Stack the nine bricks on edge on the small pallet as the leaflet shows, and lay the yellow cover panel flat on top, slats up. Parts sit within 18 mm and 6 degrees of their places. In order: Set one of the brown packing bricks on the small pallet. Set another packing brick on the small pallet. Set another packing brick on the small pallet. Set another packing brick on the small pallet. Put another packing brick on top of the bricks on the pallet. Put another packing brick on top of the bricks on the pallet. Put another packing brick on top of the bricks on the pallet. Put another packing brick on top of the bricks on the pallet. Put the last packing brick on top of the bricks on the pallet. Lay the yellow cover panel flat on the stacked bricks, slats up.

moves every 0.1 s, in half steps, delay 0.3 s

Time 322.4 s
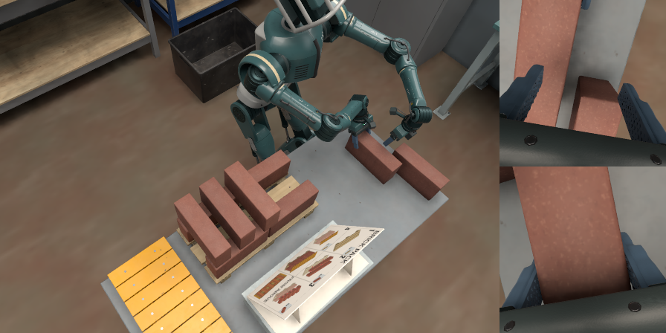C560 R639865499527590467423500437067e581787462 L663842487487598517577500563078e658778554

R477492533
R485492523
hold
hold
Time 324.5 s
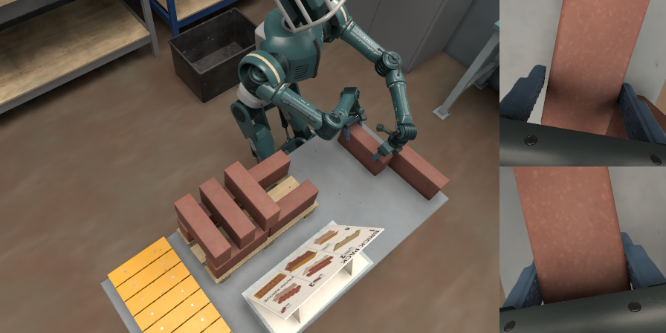C560 R632865508527590467423500437067e582789465 L655859481486598516577500564074e650787544

hold
hold
L500498502500500500460
L500498502500500500460
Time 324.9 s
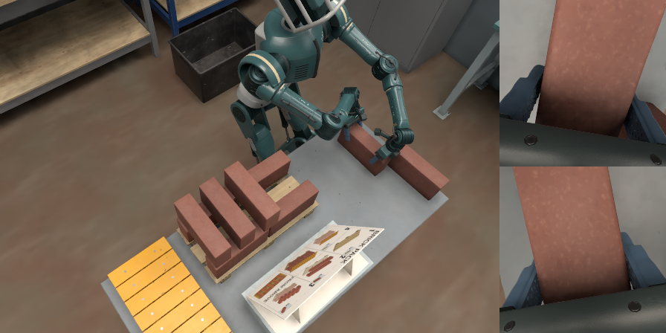C560 R632865508527590467423500437067e582789465 L655865480487598516577500564074e648790543

L498498500500500500460
L498500500500500500490
R496490508 L498496500498498500490
R498486502500500500500 L498488500498498502490
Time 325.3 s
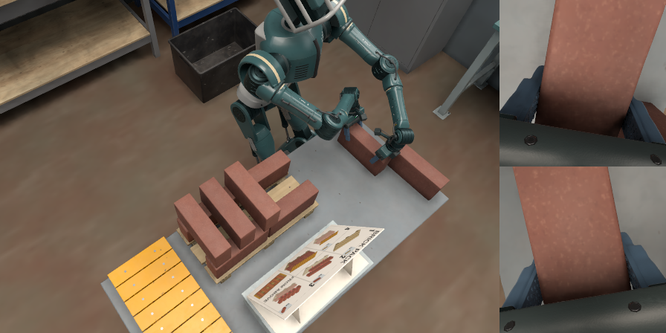C560 R632865508527590467423500437067e582789465 L655865481487598517577499564067e648790542

R500474500 L498474500
R500458498e504470492 L498456500
R500432496 L498430496
R496412490498500498500 L494408492
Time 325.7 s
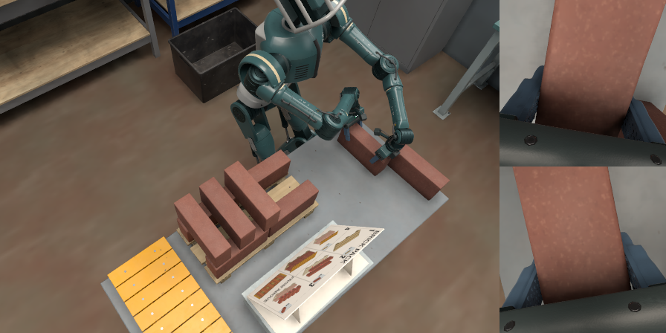C560 R632865508527591467423500436067e582789465 L655865481487598517577499564067e648790543

R481392481498494498500 L487388485498492500500
R463394467500484498500 L481390481498482500500
R452402454500476498500 L475398475500474500500
R444412446500474498500 L469408471500472500500
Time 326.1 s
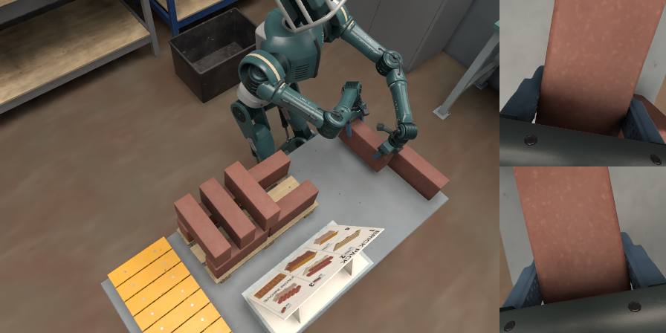C560 R631854507526591467424499435067e582783463 L654854480486598516576500565067e650786544

R444412446500474498500 L467408471500472500500
R442412446500474500500e423436427 L465410475500472502500
R444412446500474500500e412436431 L465410475500472502500
R444414444500474500500e402444438 L463410475500472500500
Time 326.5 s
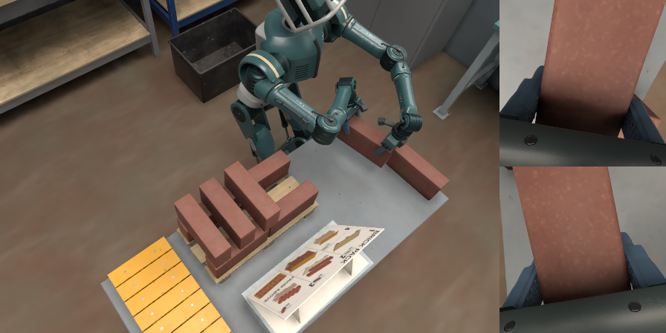C560 R621836497533590473437499422067e574771448 L649836475484598513563500578067e651777543

R448418446498476498500e400452448 L465412477500474500500
R452426452498478500500e402464456 L467420479498478500500
R461436461498482500500e413470469 L473430483500480500500
R469448471500486500500e429478479 L478442489500486500500
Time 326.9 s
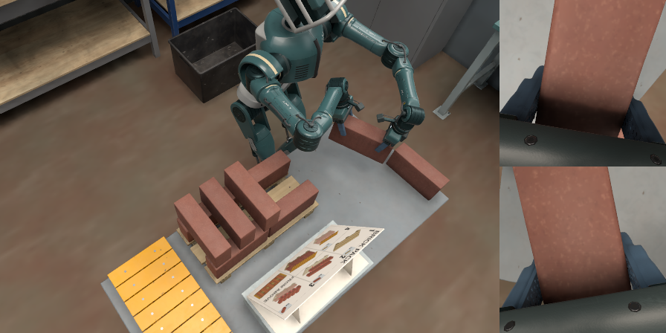C560 R608819484538591481456500410067e550757430 L641819468481598510543500590067e649769539

R479464483500492500500e456488490 L486460495500492500500
Re482488497 L494472500
hold
hold
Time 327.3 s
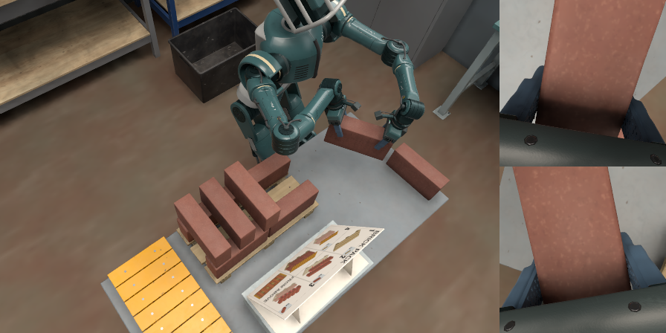C560 R602810477540590486466500406067e537754426 L636811465481598507533500594067e648765537

L500484502500500502500
hold
hold
L498484504 B500498496
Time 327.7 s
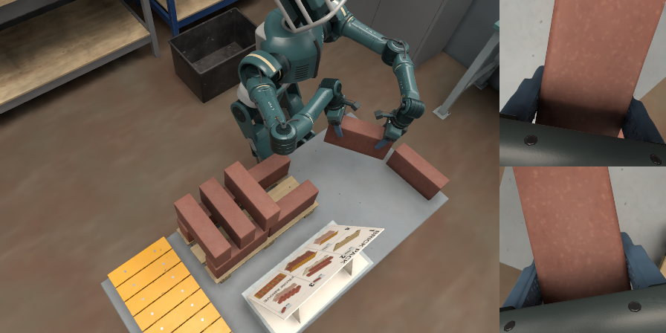C560 R602809477540590486467500406067e535753425 L636810465481598507533500595067e647764537

B499494487
B499487473
B498481459
B497475446
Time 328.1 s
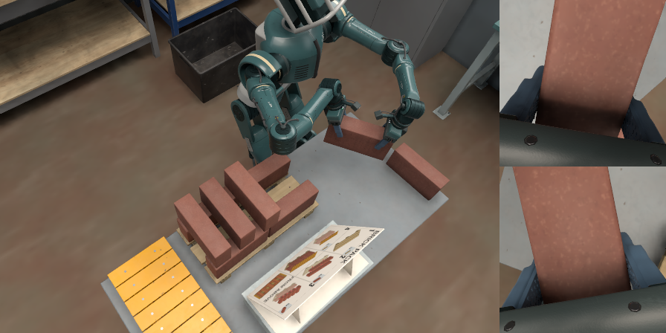C560 R602809476540590485467500406067e534753425 L636810464481598507533500594067e647764536

B495471436
B495467429
B495466425
B495465424
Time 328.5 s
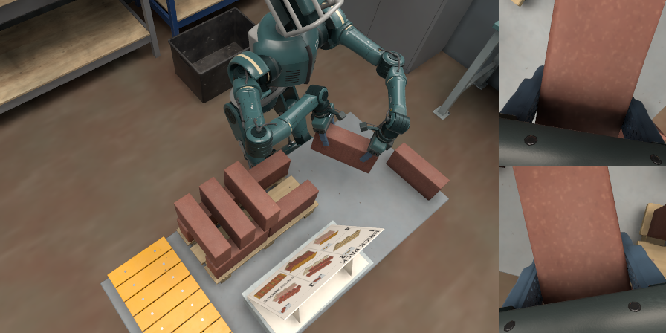C560 R582809461537590479452500412067e507753421 L614810444482598510547500588067e636764513

L500484504 B494466425
B495468430
B496472438
B497476448
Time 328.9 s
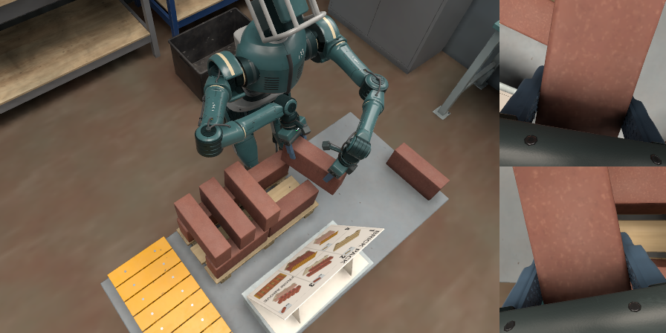C560 R550809445532590472434500425067e468753423 L577810422484598514565500576067e614764484

B497482460
B498488473
hold
hold
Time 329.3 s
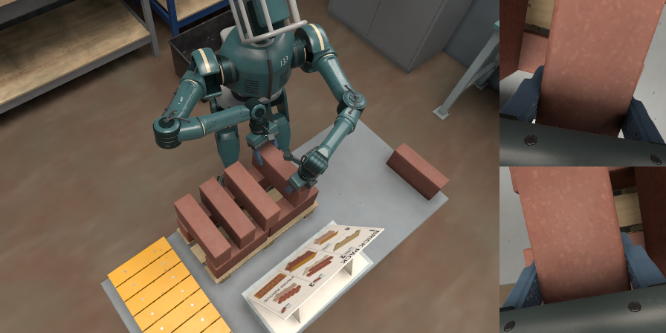C560 R526809439528590467424500435067e445753428 L550810412487598516576500565067e598764470

hold
R510508502500500500500 L514506501 B500499499
R516526501500498500500 L520524499500498500500
R514534501500498500500 L518534499
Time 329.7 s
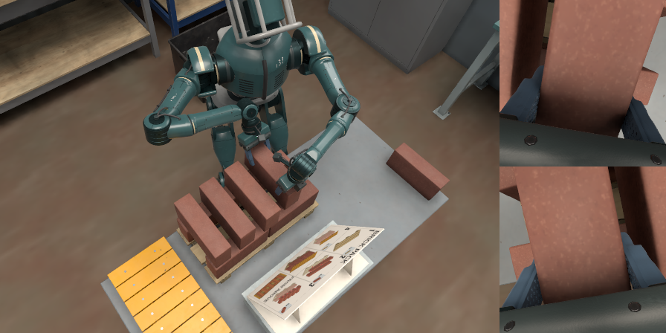C560 R522809439526590466422500437067e437753431 L545810410487598516578500563067e592764465

R508526502 L510526500
R500518508 L500516504
R496512508 L498510504
R498502506 L498500502
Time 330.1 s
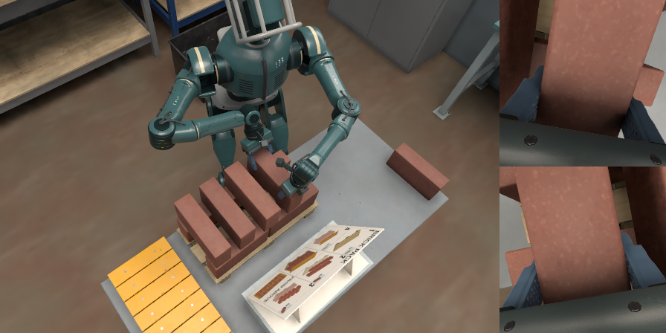C560 R524818438526591467422499437067e440758429 L547818410487598516577500563067e593769466

hold
hold
R500504504500500500511 L500504504498500500511
hold
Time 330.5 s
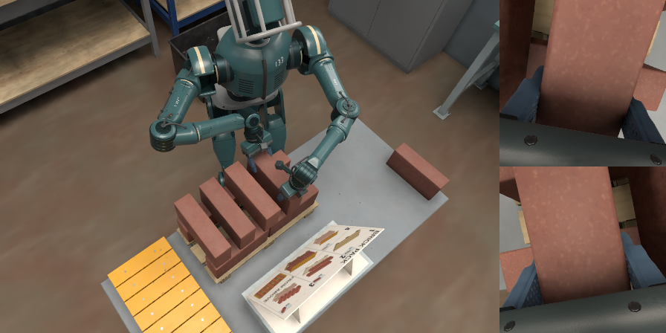C560 R524820438527590467422500437067e440760429 L547821410487598516578500563067e593770466

hold
hold
hold
hold
R498504502498500502500
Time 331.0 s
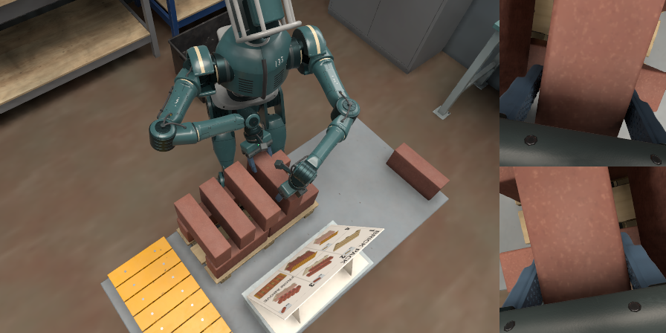C560 R524820438527590467422500437067e440760429 L547821410487598516578500563078e593770466

hold
R498488500 L500488500
R500468502 L500468500
R500446500e496464506 L500446500
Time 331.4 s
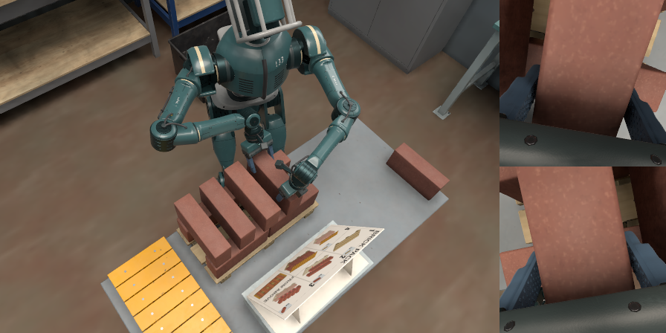C560 R524821438527590466422499437078e441760429 L547821410487598515578500563078e594770466

R498434500e492458508 L500432500
R498434500e494458510 L500432500
R500448500 L500446500
R500466500 L500466500
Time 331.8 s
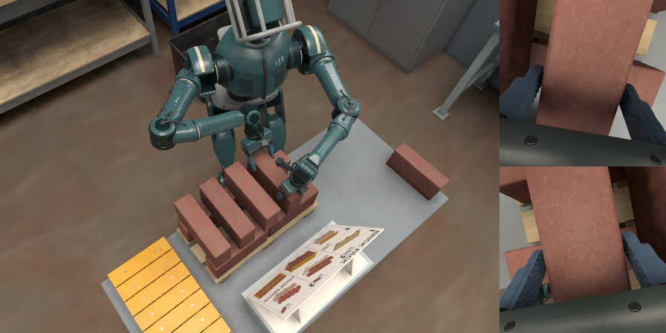C560 R524813438527590466422499437078e440754430 L547814410487598516578500563078e593765466

L500484500
hold
hold
hold
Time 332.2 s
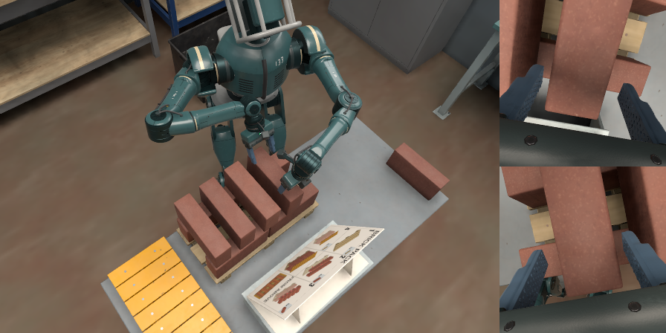C560 R524804438527590466422499437078e439750431 L547804410487598515578500563078e592761466

hold
hold
R502498500 L502502498
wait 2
R500500500
hold
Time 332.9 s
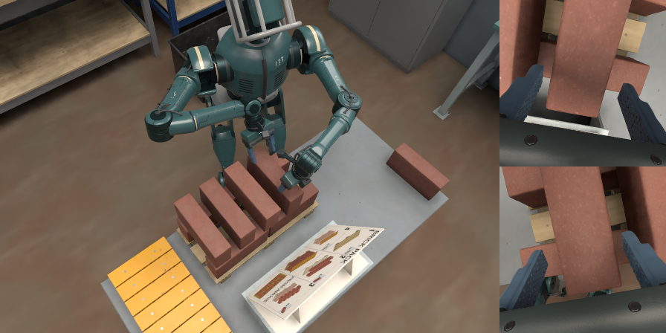C560 R524804438527590466422499437078e439750431 L547804410487598516578500563078e592761466

hold
B499503503
B498507508
B497512515
B496517521
B495521527
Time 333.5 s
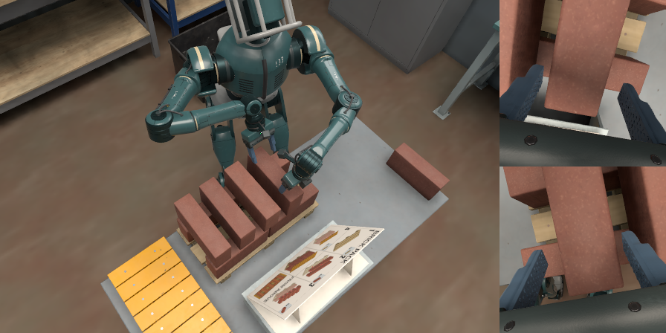C560 R525804439527590466423500437078e440750431 L548804411487598516577500563078e593761466

B494525532
B493529537
B492532541
B491534544
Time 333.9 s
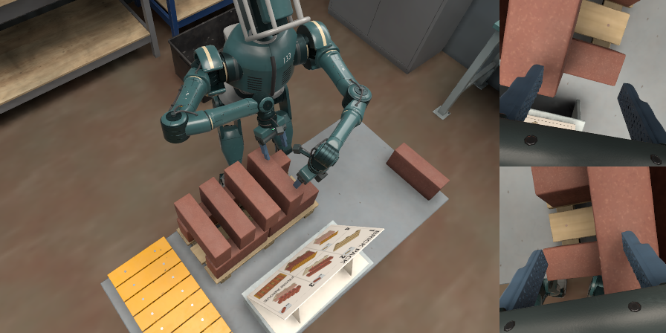C560 R538804444529590468427499432078e451750430 L563804417486598515573500568078e602761474

B490536546
B489538548
B489539549
B490538550
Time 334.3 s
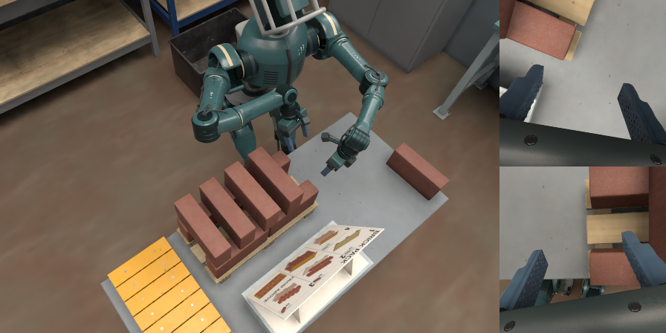C560 R560803456533590472436499423078e475750432 L588804432484598513564500577078e620761493

B490537549
B490536547
B491535544
B492532541
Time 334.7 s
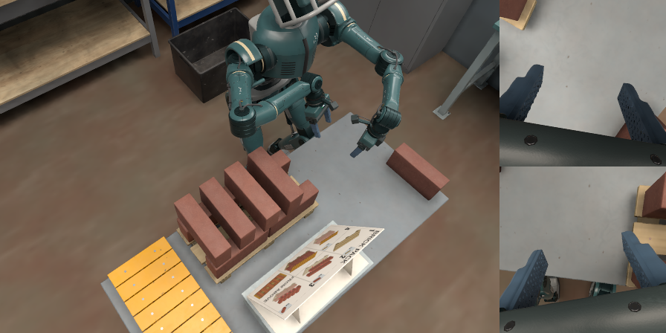C560 R585803473536590477448499415078e503750437 L616804454483598510552500585078e638761518

B492529537
B493525532
B495521527
B496517522
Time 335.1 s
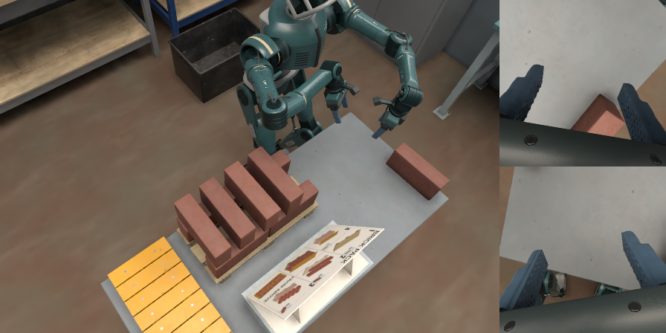C560 R605803493539590482460499408078e533750448 L639804479481598508540500592078e653762549

B497512516
B498507509
hold
hold
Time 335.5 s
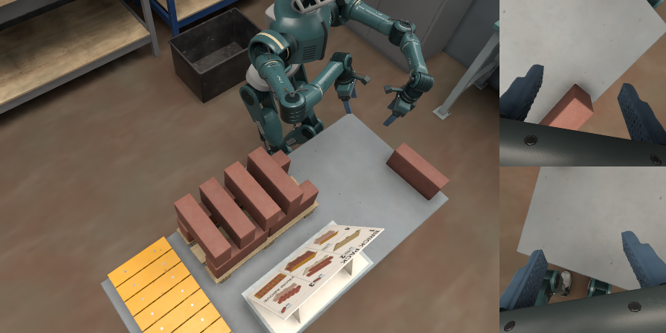C560 R614803503540590485466499406078e544750453 L648804491481598507534500594078e658761561

hold
hold
hold
R526500509500490502500 L512500502500490502500
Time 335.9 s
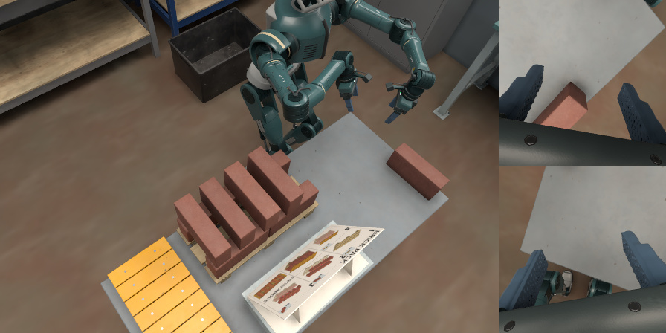C560 R615803505540590485467499406078e546750454 L649804493481598507533500594078e659761564

R551500518500480502500 L524500503500480502500
R563500522500470502500 L536500505502470502500
R561500520502464502500 L538500507502466502500
R555500518502462502500 L538500507500462504500
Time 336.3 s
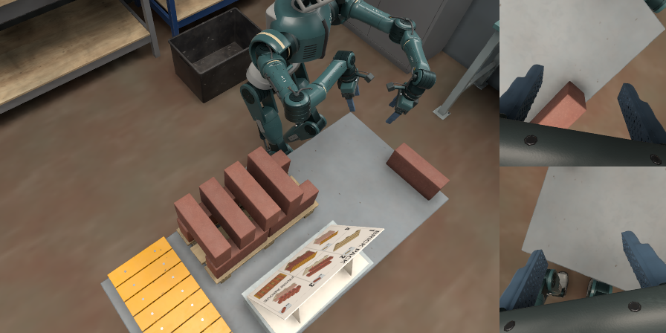C560 R618803506540590487471499404078e548750454 L650804493480598506529500596078e659762564

R551500520500464502500 L536500507500462504500
R543500526500464502500 L536500509500462502500
R537500525500462502500 L532500509500464502500
R531500525500462502500 L532500509500464502500
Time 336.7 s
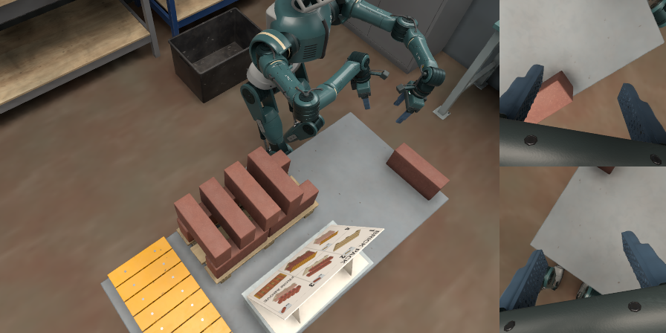C560 R631804510541591498496499400078e555752457 L658804494477597501504500600078e662762568

R527500525500462504500 L530500507500464504500
R519500525500462504500 L528500507500462504500
R513500523500462502500e516502509 L526500509500462502500
R505500522500462502500 L522500507498462502500
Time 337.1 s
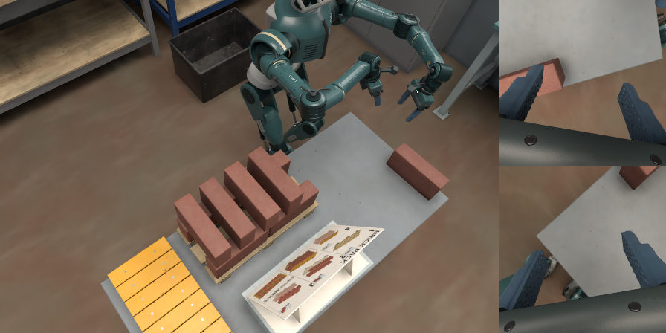C560 R638804515538592508523499403078e562754459 L665804496476597494477500597078e665763572

R501500520498464502500 L522500507498464502500
R495500518498464502500 L520500507498464502500
R489500514498462502500 L518500507500464502500
R484500509498462502500 L516500507500462504500
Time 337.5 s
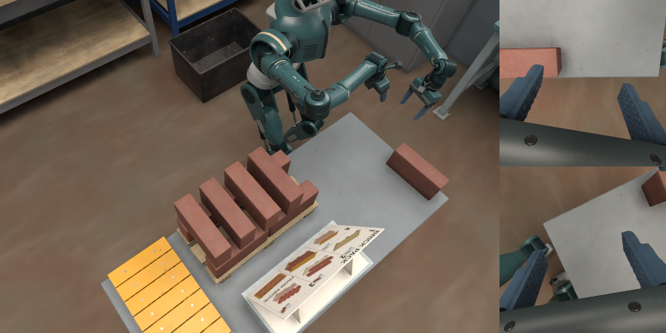C560 R640804521532593518551499414078e566755462 L671804498477596486449500586078e669763579

R482500505500464502500 L514500505498462504500
R480500499500464502500 L514498503498462502500
R476500495498462502500 L514498501498464500500
R474500489498462502500 L514500499498464502500
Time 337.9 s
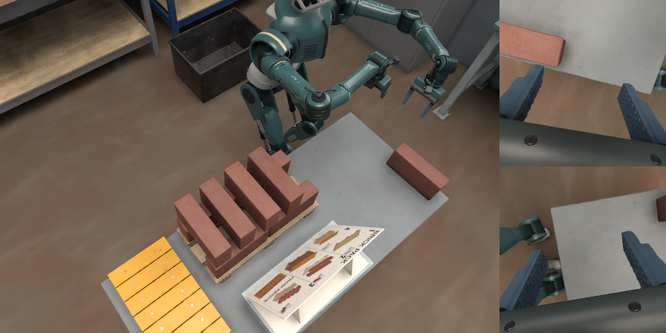C560 R638804523526594524570499429078e567757462 L674804499480596480430500571078e671764582

R475500483498462502500 L514500497498464502500
R475500477498464502500 L514500497498462502500
R473500473496464502500 L512500494498462500500
R471500465496462502500 L512500492498464500500
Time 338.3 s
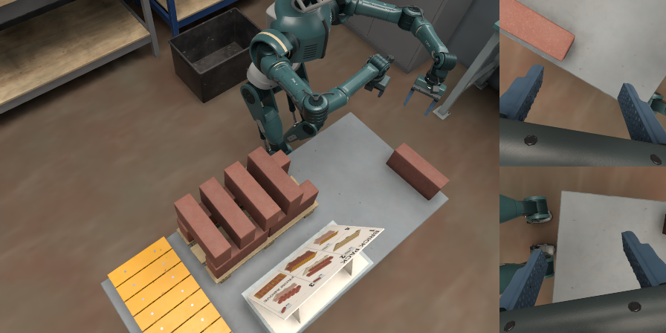C560 R633804521516594529588499453078e564760460 L677804499486595473412500547078e673764587

R471500461498462502500 L510500490498464502500
R472500453498462502500 L510500488498462502500
R472500449496462502500 L508500488498462500500
R472500443496464500500 L507500486496464500500
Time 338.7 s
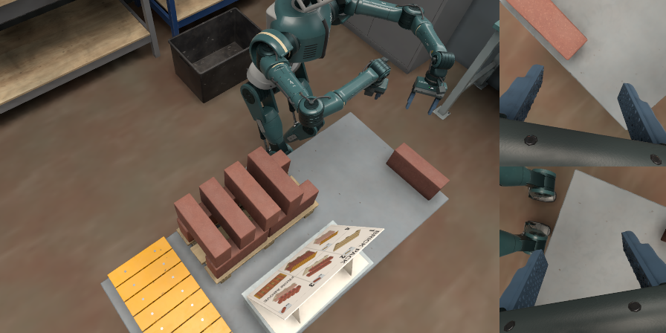C560 R627804515508595530597499476078e561761458 L680804498492595469403500525078e673764588

R474502439498464500500 L507500484496464500500
R476502433498462500500 L507502482498462500500
R477502429496462500500 L505502482498462500500
R479504423496462500500e474498491 L503504482498464500500
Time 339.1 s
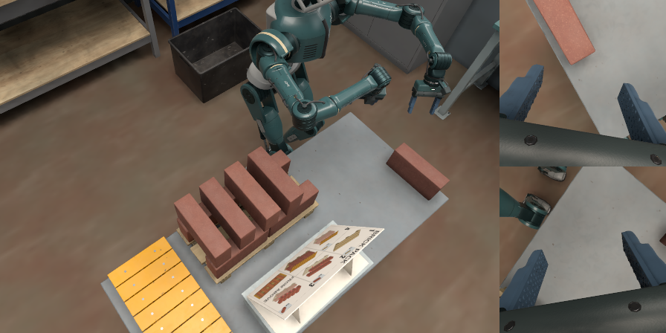C560 R621804504500596529600499502078e556762455 L681804495501594466400500498078e673763588

R481506421498462500500e478496493 L501506480498464500500
R483510417498462500500 L501510478498462500500
R487512413496462500500 L499512478498462498500
R491512412496464500500 L499512476498464498500
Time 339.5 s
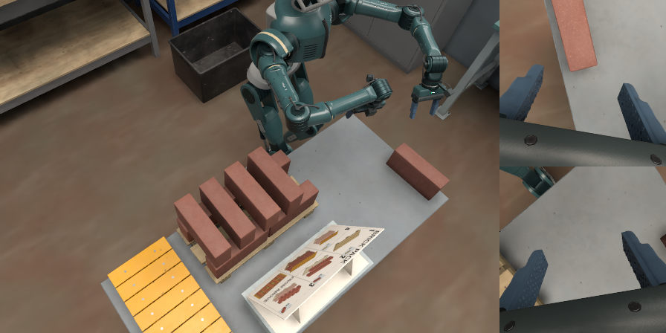C560 R617804489493596527596499529078e550763453 L682804492510593466404500471078e672762586

R493516414496466500500 L499518476498466498500
R499528422496468498500 L505530476498468498500
R502544434498474498500 L511542478498474498500
R503568464498484498500 L517568483498484500500
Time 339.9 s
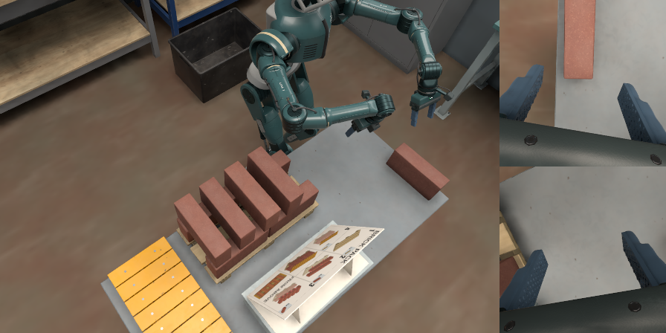C560 R614807471487597522585499553078e547764452 L682807487520593468415500447078e670762580

R500590494496494498500 L519592487498494500500
R489604514 L512604494498500498500
R481602519498500498500 L504600498496502498500
R477586521498500498500 L500584500496500498500
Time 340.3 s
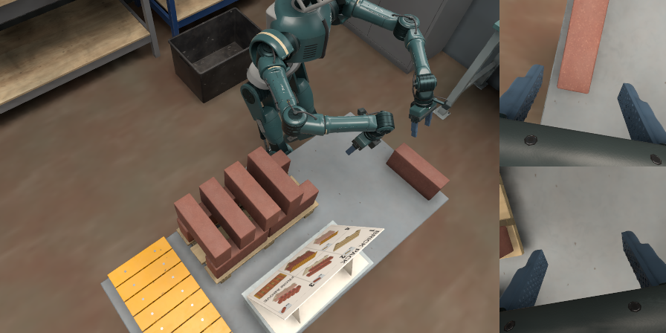C560 R614818460484597519575499566078e548767453 L685818483526592471425500434078e667766574

R479566521498500498500 L500566502
R489536516498500498500 L498536502498500498500
R496512506
hold
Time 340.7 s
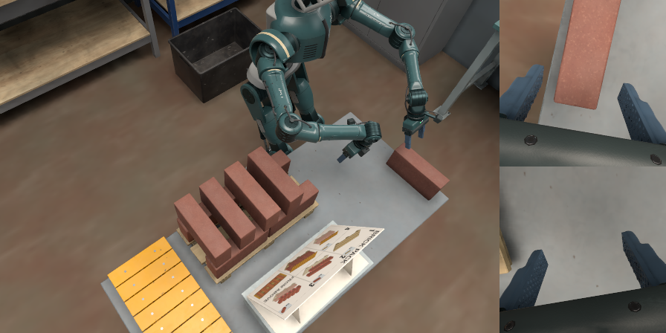C560 R610838464485598517575500566078e544776452 L686838482527591469425500434078e666776574

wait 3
L500498498
R500500498
hold
hold
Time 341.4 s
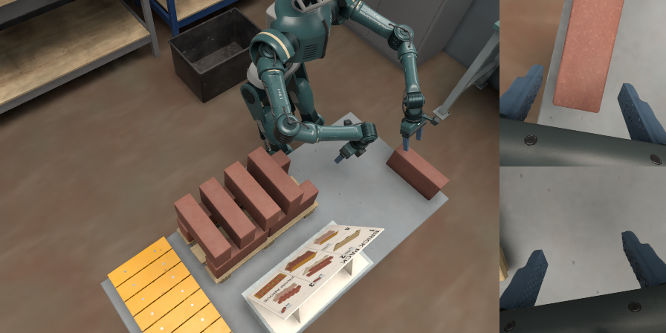C560 R609841465486598516575500566078e542778452 L686841482528591468424500434078e665778574

hold
L504532492
L509562484
L507572486500498500500
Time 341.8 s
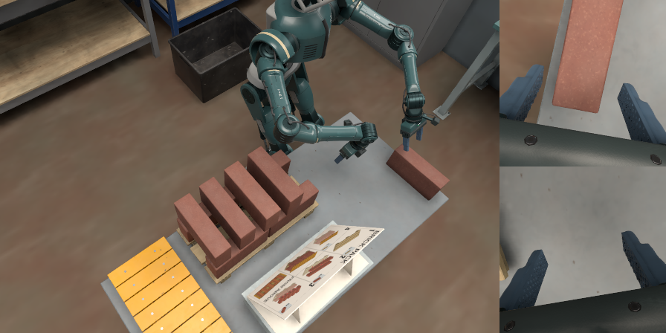C560 R609841465486598516575500566078e542778452 L686840482528591468424500434078e665778574

L506558490
L502552496
L500552498
L500552500
